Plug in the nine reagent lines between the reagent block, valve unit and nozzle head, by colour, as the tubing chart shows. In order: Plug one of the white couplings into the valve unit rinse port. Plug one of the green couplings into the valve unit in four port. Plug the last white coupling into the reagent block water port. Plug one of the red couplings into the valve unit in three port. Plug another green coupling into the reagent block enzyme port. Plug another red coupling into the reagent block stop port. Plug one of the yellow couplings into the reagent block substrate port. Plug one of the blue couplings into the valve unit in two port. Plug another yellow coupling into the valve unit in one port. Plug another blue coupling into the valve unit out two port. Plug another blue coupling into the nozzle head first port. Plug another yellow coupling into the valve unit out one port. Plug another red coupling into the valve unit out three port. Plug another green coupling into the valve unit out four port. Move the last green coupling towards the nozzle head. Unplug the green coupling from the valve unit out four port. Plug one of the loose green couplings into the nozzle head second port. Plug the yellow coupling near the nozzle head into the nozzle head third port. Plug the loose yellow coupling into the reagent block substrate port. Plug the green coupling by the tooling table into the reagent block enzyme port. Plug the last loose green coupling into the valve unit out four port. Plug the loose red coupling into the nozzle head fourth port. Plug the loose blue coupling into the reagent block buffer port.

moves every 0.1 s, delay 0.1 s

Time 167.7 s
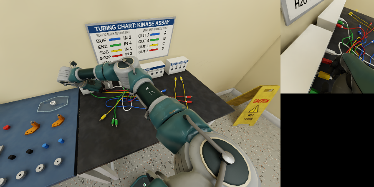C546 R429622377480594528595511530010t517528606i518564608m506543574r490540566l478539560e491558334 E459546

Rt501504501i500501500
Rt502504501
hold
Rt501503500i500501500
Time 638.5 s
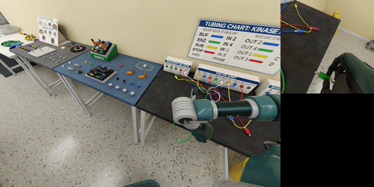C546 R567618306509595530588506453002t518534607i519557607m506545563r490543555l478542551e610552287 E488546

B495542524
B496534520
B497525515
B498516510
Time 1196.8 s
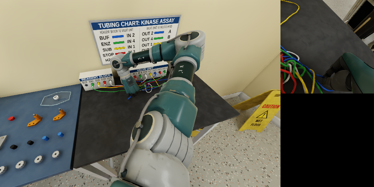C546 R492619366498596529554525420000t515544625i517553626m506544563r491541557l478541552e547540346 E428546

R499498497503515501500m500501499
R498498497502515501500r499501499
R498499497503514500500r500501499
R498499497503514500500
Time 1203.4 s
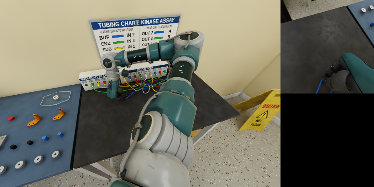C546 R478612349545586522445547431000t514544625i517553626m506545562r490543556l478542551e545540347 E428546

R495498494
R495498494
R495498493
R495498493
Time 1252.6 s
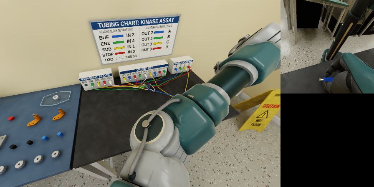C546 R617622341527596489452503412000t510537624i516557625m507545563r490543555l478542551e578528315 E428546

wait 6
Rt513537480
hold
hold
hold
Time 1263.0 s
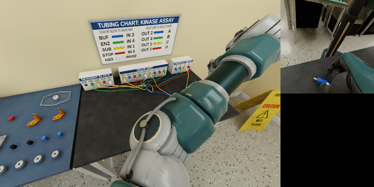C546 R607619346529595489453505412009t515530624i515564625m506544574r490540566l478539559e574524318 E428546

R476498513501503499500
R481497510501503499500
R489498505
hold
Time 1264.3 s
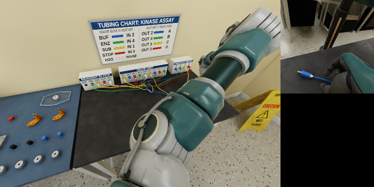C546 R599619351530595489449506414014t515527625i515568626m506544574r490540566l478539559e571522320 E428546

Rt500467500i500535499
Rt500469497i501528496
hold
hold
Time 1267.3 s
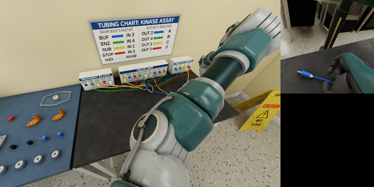C546 R599619351530595489449506414009t518530606i518565607m506543574r490540566l478539560e571522320 E428546

R518507488500495500500
R524512485500493500500
R524514485500494500500e510514496
R516516490500496500500
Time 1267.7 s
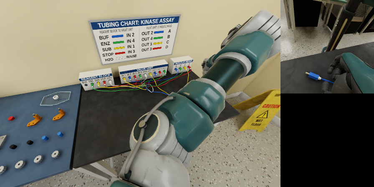C546 R607623347530595491456506411010t518529606i518565607m506543574r490540566l478539560e574525319 E428546

R506517495
R499515499
R498510500
R498504499
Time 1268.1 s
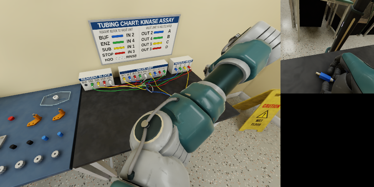C546 R610630345530595492458506410010t518529606i518565607m506543574r490540566l478539560e575530319 E428546

R498502499i500500501
hold
Ri499501502
Rt500503500i500499502
R499502500t500505500i500497502
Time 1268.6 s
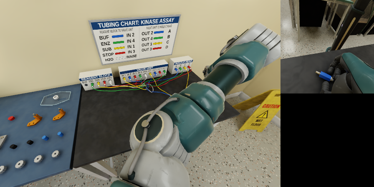C546 R610630345530595491457506410008t518530606i518563606m506543574r490540566l478539560e575530320 E428546

Ri500497501
Ri500496501
Rt500499500i500501501
Rt500505497i501494498m500500499r500500498l500501499
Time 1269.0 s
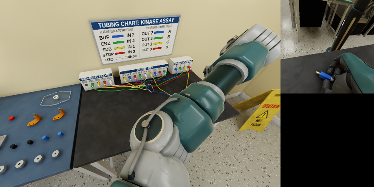C546 R610630345530595491457505410003t518533606i518561607m506543574r490540566l478539560e576530320 E428546

Rt501513492i502488493m500500497r500500497l501500497
Rt502519489i503483490r500500497l501501497
Rt502517490i503485492m500500497r500500497
Rt502518490i503484492m500500497r500500497l501500498
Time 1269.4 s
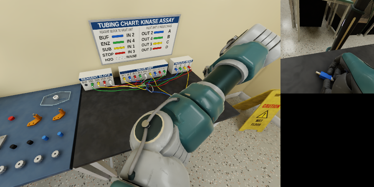C546 R610630345530595492457506410000t518536605i519559605m507544571r490540563l479540556e575530320 E428546

Rm500500497r500500497l500500498
Rm500500497r500500497l500500498
Ri503483491m500500497r500500497l500500498
hold
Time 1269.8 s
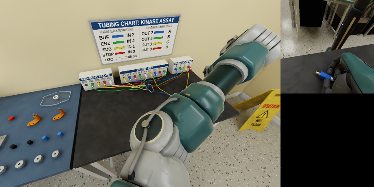C546 R610630345531595492457506410000t518536605i519559606m507544567r490540559l479540554e575530320 E428546

Rm500500497r500501498l500501498
hold
hold
R497496500m500501498r499501499l500501499
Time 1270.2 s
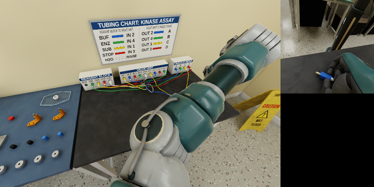C546 R610630345531595492458506410000t518536605i519559606m507544564r490541557l478541552e575530320 E428546

R495490501501499500500
R490483503501498499500t502516490i503485491m500501499r500501499l500501499
R483479507501496499500t502512493i502488494m500501499r500501499l500501499
R474478514501494500500t501507496i501492497r500501499
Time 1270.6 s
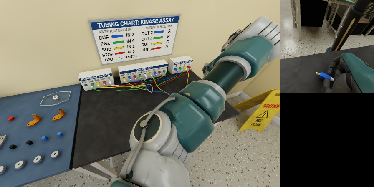C546 R606624347531595494461507408001t518536606i518558606m507545563r490542556l478542551e573524319 E428546

R466478520502493500500t501507496i501493497r500501499
R459479526504493500500r500501499e487486506
R455480530505493500500t501509495i501492496e487489507
R454481532505494500500t501513493i502488494r500501500e487494510
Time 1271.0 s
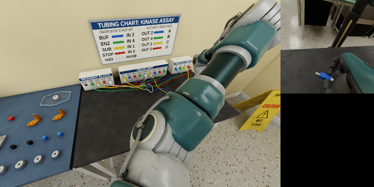C546 R590615358532595502471512405002t518535606i518558607m507545562r490543555l478542550e568517320 E428546

R453481532505493500500t502515492i503487493
R453480527505488501500t502517491i503485492m500500501
R454478520504482502500t502519489i503484491
R458476509503473502500t503521487i504482489
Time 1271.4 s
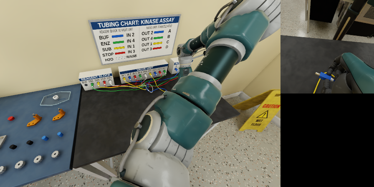C546 R571607370529595513487518402001t517535606i519558607m507545563r490543555l478542550e562512322 E428546

R462475499502464502500e496482487
R464475495501460503500
R465475494501460503500
R465476495500461503500
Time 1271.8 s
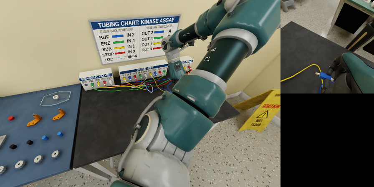C546 R554596370514595528540520411001t517536606i518558607m507545563r490543555l478542550e561503315 E428546

R465476495499460503500e506493484
R465475496499460503500e521510486
R465475496499460503500e534528491
R465475496499461503500e529530497
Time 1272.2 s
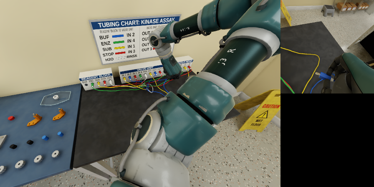C546 R539585369493596529583522448001t517536606i518558607m507545563r490543555l478542550e569506309 E428546

R465476496499461502500e516517498
R464476496498460502500e510514500
R463476496498460501500t503519489i504483490e511521506
R461482495499461501500t502515491i503486492m500500499e508521510
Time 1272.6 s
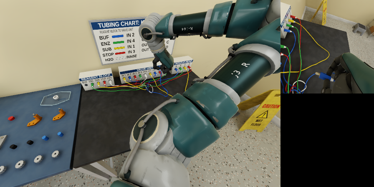C546 R524575367476596517597524502001t517536606i518558607m507545563r490543555l478542550e575513309 E428546

R458490494500462502500t502517490i503484491
R452504490503463502500t503520488i504482489
R448516487505465503500t502516491i503486492
R446522485505466504500
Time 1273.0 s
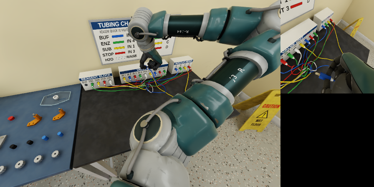C546 R504576363468595504581525553001t517536606i518558607m507545562r490543555l478542550e574519315 E428546

R445522486505467506500t503518489i504484490
R445522486504467506500t503520488i504482489
R446523486503467506500t503521487i504482488e486514524
R449525489501469505500e483513525
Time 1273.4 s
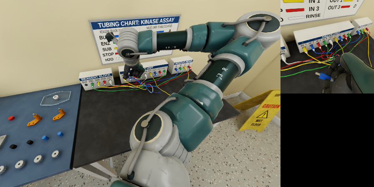C546 R481585357462592492544525586001t517536606i518558607m507545562r490543555l478542550e569526325 E428546

R453525492498471503500
R458526496496474500500
R461528499496476498500
R462528500496478497500
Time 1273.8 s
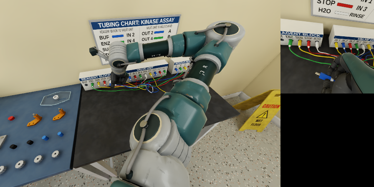C546 R462596354468591474507529595001t517536606i519558607m507545562r490543555l478542550e558533338 E428546

R464526500497479496500
R470522499497482497500
R478516499498486498500
R489508498499492499500
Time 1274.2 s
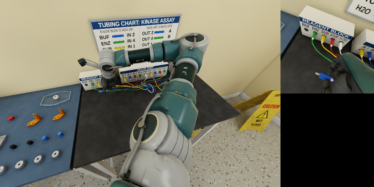C546 R450606353482591463483534592001t517536606i519558607m507545562r490543555l478542550e547543346 E428546

R497502498t503517490i503485491
Rt502512493i502489494m500500499r499501499
Rt502509495i502491496
Rm500500501
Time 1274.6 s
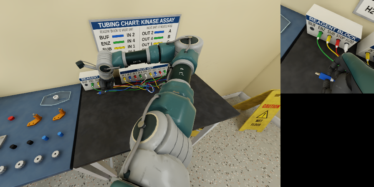C546 R449607353483591462480535592001t517535606i519558607m507545561r490544555l478542550e545544347 E428546

Rm500500501r500499500
hold
R501499499
hold
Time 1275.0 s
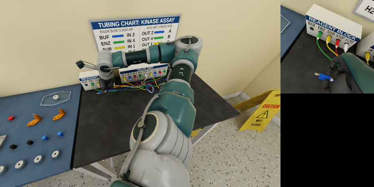C546 R449607353483591462481535592002t518535606i520558607m507545562r490543555l478542550e546544347 E428546

R501500499
hold
hold
hold
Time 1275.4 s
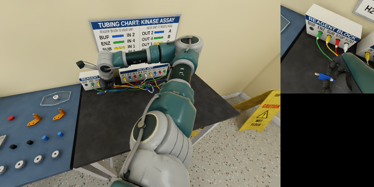C546 R449607354483591462481535592002t518535606i520558607m507545562r490543555l478542550e546544347 E428546

hold
hold
hold
hold
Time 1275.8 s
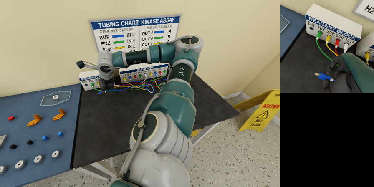C546 R449607354483591462481535592002t518535606i520558607m507545562r490543555l478542550e546544347 E428546

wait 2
R500499499
R498500499
R496501498501499501500
R495501498
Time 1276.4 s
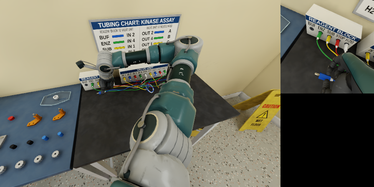C546 R448607354482591463480534592002t518535606i520558607m507545562r490543555l478542550e545544347 E428546

R495501498500499501500
R495501499500499501500
R495501498
R495501498500499501500
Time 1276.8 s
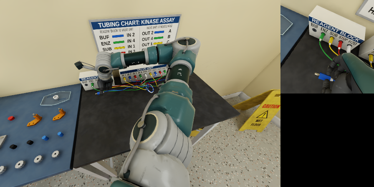C546 R446608353482591462478534592002t518535606i520558607m507545562r490543555l478542550e543546348 E428546

R495501498500498501500
R495501499
R495501499501499501500
R495501499501499501500
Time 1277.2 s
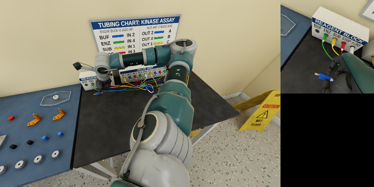C546 R444609353482591462476533591002t518535606i520558607m507545562r490543555l478542550e542547349 E428546

R495501498500499501500
R494501498500499501500
R495501498500498501500
R495501498
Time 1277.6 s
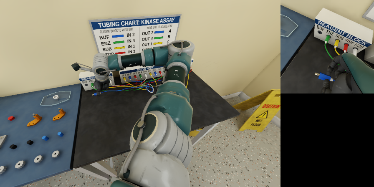C546 R441609353481591462474533591002t518535606i520558607m507545562r490543555l478542550e540549350 E428546

R495501498501499501500
R495501498501499501500
R495501499500499501500
R495501499500499501500
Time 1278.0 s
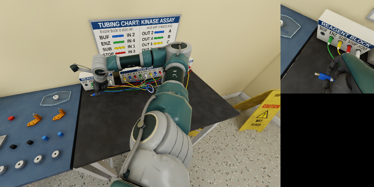C546 R439610353481591462472532590002t518535606i520558607m507545562r490543555l478542550e539551351 E428546

R495501498500499501500
R495501498500499501500
R495501498500499501500t503510495
R495501498500498501500
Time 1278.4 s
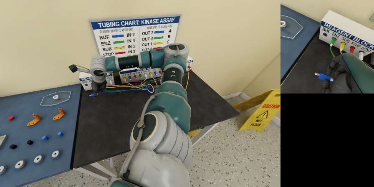C546 R437611353480590461470532590002t518535606i520558607m507545562r490543555l478542550e537552351 E428546

R495501498501498501500
R495501499501499501500
R495501499500499501500
R495501499500499501500
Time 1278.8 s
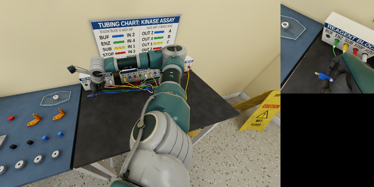C546 R434612353480590461468531589002t519535606i520558607m507545562r490543555l478542550e535554352 E428546

R495501498500499501500
R495501498
R495500498
R494500498
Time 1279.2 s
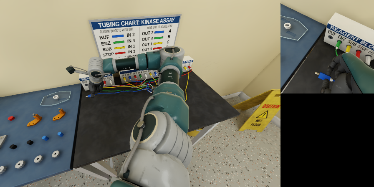C546 R432613352480590461467531589002t519535606i520558607m507545562r490543555l478542550e534555352 E428546

R494499498
R495500498
R495500498
R495500498
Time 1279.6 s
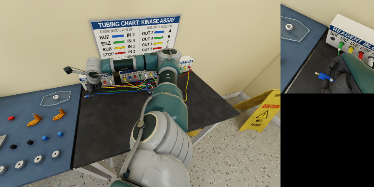C546 R430613352480590461467531589002t519535606i520558607m507545562r490543555l478542550e531558353 E428546

R495500498
R495500498
R494499498
R494499498
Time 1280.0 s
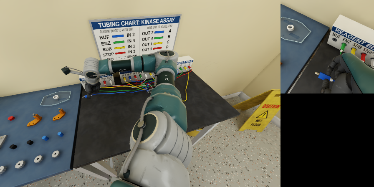C546 R427613352480590461467531589002t519535606i520558607m507545562r490543555l478542550e529560353 E428546

R494500499
R495500499
R495500498
R495499498
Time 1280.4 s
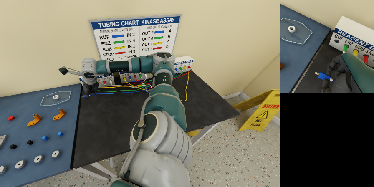C546 R425613352480590461467531589002t519535606i520558607m507545562r490543555l478542550e526562353 E428546

R494499498
R494500498
R495500498
R495500498
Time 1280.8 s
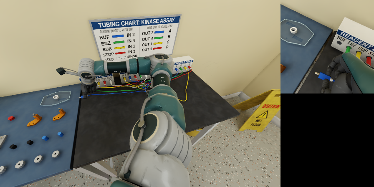C546 R422614352480590461467531589002t519535606i520558607m507545562r490543555l478542550e524564354 E428546

R495500498
R494500498
R494499498
R495499498
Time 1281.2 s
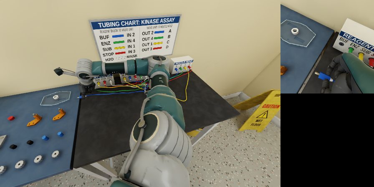C546 R420614351480590461467531589002t519535606i520558607m507545562r490543555l478542550e521566354 E428546

R495500498
R495500498
R494500498
R494500499
